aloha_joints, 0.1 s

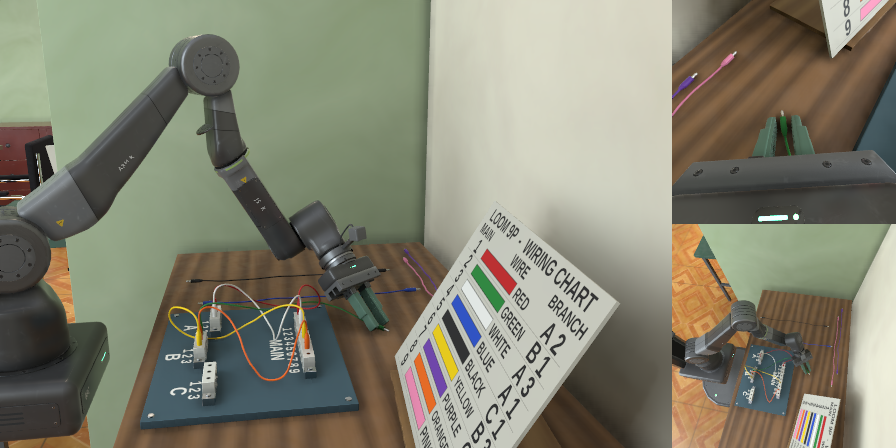R joints -19 57 92 -76 43 -46, 666 31 16, 43 -56 -71, -79 -61 0, 19. Torso joints 398. Base. Camera 428 -1018 479, 15 96 -25, 99 -16 -1
[-0.325, 0.990, 1.605, -1.322, 0.758, -0.795, 0.17, 0.398, 0.000, 0.000, 0.000]

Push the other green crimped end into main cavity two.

[-0.325, 0.990, 1.605, -1.321, 0.759, -0.796, 0.00, 0.398, 0.000, 0.000, 0.000]
